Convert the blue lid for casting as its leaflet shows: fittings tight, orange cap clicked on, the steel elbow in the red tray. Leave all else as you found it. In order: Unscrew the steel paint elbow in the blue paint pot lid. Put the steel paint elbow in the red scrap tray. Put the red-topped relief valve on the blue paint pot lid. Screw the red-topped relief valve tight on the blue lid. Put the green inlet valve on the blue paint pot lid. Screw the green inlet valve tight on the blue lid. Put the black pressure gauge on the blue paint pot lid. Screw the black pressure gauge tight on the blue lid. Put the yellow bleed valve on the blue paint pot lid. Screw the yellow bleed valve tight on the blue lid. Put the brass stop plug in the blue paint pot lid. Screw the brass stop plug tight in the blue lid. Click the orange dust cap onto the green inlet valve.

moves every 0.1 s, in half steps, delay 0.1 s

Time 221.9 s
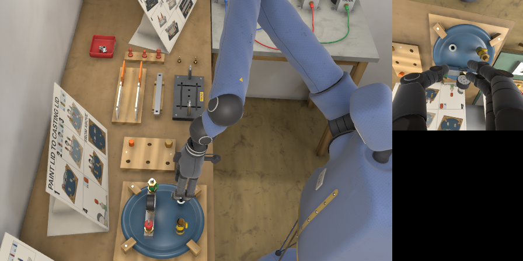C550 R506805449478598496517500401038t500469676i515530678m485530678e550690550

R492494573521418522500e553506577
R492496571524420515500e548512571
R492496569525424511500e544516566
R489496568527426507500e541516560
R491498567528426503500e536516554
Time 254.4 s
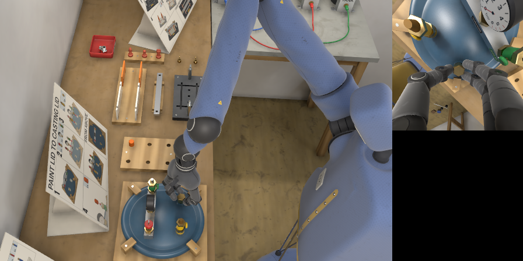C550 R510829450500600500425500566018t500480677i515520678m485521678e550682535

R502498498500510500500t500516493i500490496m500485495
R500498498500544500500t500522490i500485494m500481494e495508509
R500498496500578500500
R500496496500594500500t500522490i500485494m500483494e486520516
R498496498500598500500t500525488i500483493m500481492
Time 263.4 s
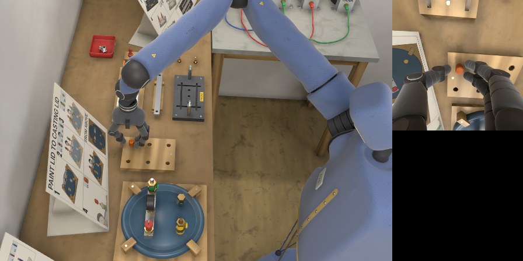C550 R462838513500600500600500500028t500474677i515525678m485525678e547714573

hold
Rt500505500i500495500m500494500
Rt500505500i500494500m500494500
Rt500505500i500495500m500494500
Rt500505500i500494500m500494500
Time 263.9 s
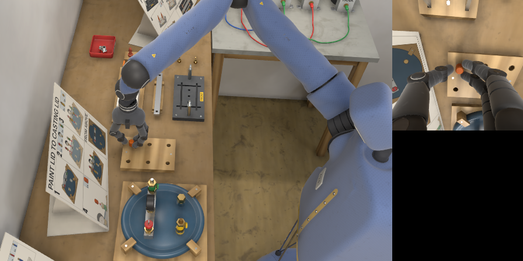C550 R462838513500600500600500500014t500481677i515518678m485517679e547714573

Rt500505500i500494500m500494500
Rt500500499i500494500m500498500
Rt500502499i500498499m500497499
Rt500505498i500497498m500495498
R502492498t500507498
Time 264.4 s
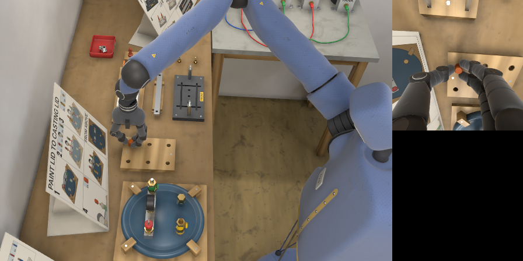C550 R462838513500600500600500500008t500483677i515513679m485513679e547714573

R502478498
R502456498i500497499
R502426498m500495498
R502400498
R502386498502500500500e526446479
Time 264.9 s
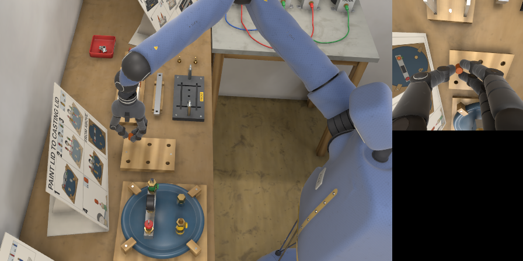C550 R462826513500600499600500500006t500485676i515514678m485513679e550710572

R506388485e523444471
R517404456e515452468
R530428426e504464467
R539466403e490480465
R542490391e480492464
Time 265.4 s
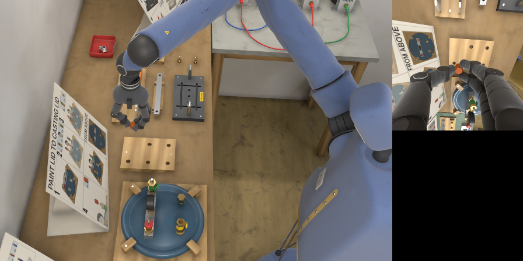C550 R467802502499600500600501500006t500485676i515514678m485513679e556696566

R546498386e476496464
R546498386e475496460
R546498386e475496459
R546498388e473498455
R544498394e475498457
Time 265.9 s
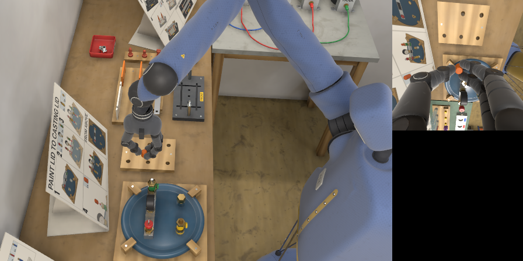C550 R478802472500600501600500500006t500485676i515514678m485513679e551692554

R535502414e478502462
R524508445
R511510473
R505506489
hold
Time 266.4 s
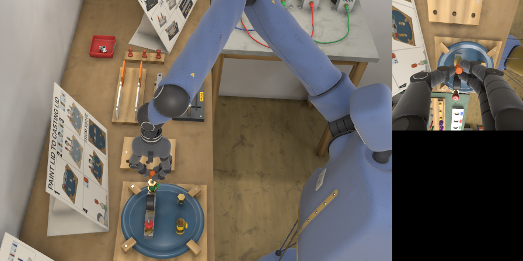C550 R485804456500600501600500500006t500485676i515514678m485513679e546692545

hold
hold
hold
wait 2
R500508498
R500516498
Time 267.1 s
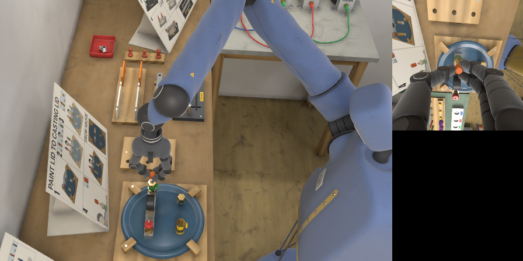C550 R485804456500600500600500500006t500485676i515514678m485513679e545692545

R502520498
R502516498
R502514498
R502512498
hold
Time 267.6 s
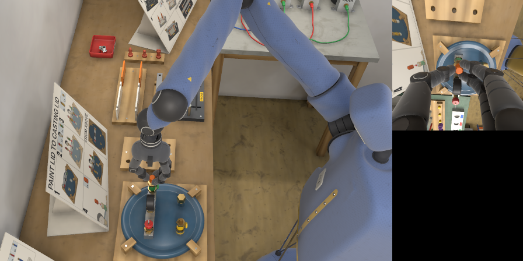C550 R485809456500600500600500500006t500484676i515514678m485513679e543695545

hold
hold
R502500498t500509496i500493497m500492496
Rt500515493i500488495m500487494
R502502498t500518492i500485494m500485493
R502504498i500486494
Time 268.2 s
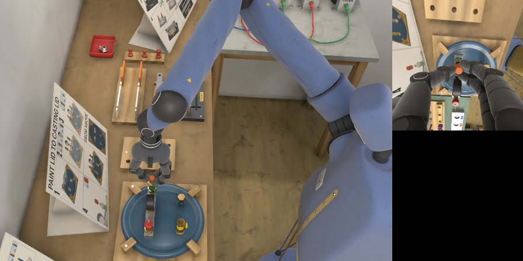C550 R484810456500600500600500500005t500485676i515513678m485512678e543696545

R502506498
R502508498
R502508498
R502508498
R502510498
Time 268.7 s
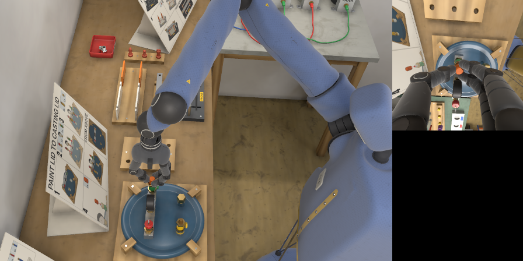C550 R484812456500600500600500500003t500486676i515512677m485511677e542697545

hold
R504508498
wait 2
R502502498
R502496498
R504494498
R504492498
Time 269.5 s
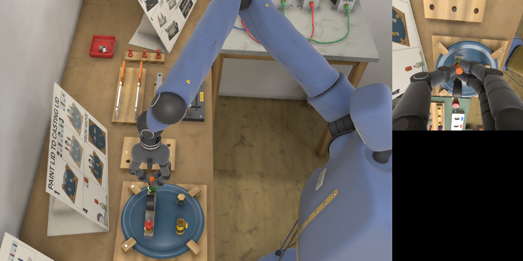C550 R484812456500600500600500500003t500486676i515511677m485511677e542697545

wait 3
Rt500509497i500494498m500493498
R502496498t500501500i500499500m500499500
Rt500499500i500501500m500501500
Rt500498499i500503499m500503499
R502494498t500497499i500504499m500504499
R502490498t500492500i500509500m500510500
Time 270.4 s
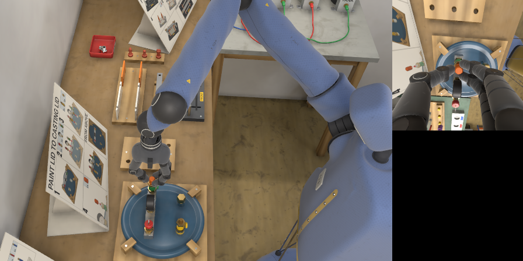C550 R484812456500600500600500500008t500483677i515513678m485513678e542697546

R502480498t500483500i500519500m500520500e508490501
R504466498498500502500t500483501i500520501m500520501e514482502
R508436497499500506500t500488500i500514500m500514500e529470509
R514410500497500512500m500506500e547460521
R531402505495500525500i500501500e568460551
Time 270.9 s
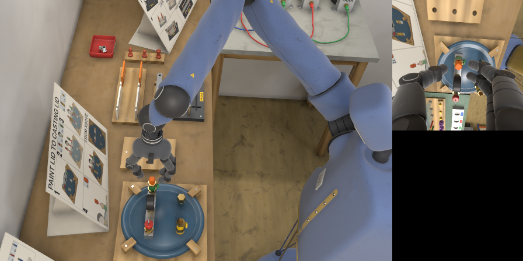C550 R485804456498600499600502500047t500465677i515534678m485534678e546692546

R543406507490500539500e585466575
R547416509489500544500e587474579
R543428507490500539500
R530448503493500529500
R518468500496498517500
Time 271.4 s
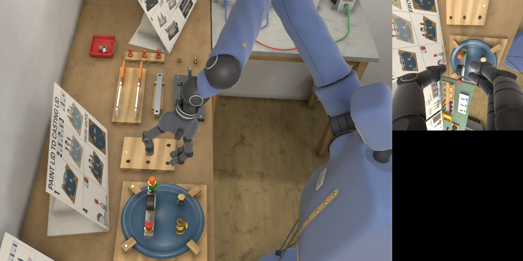C550 R494780458466594492594534498050t500463676i515535678m485536678e568682563

R508486497499498508500
hold
R502498498500500500500
hold
hold
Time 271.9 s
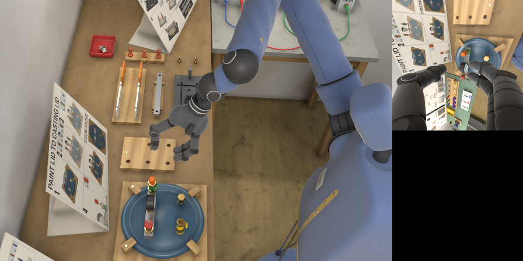C550 R496776459458590490591542498050t500463676i515535678m485536678e572682566

hold
hold
hold
hold
hold
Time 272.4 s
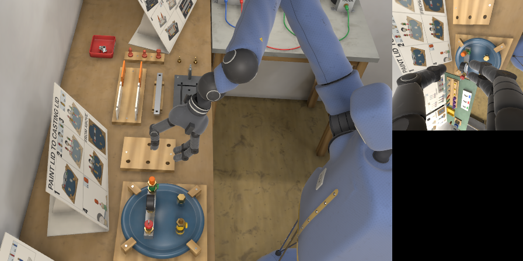C550 R496776459459590490591541498050t500463676i515535678m485536678e572682566

hold
hold
hold
hold
hold
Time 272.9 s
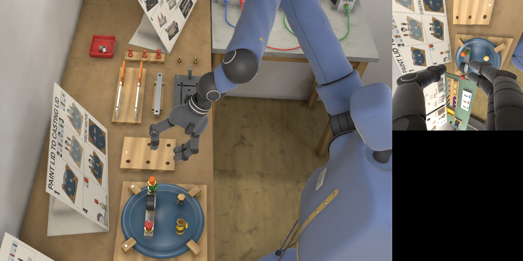C550 R496776459459591490591541498050t500463676i515535678m485536678e572682566

done
